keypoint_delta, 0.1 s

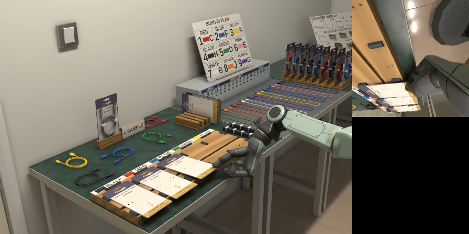R 116 659 1196, -98 16 -7, 17 95 -24, 0, tips 19 49 148, 22 63 150, 8 54 76, -14 51 68. Base. Camera 679, -1 37 93, 100 4 0

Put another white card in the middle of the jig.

R497494500502516501508523497t503513496i502487495m500499501r500500500
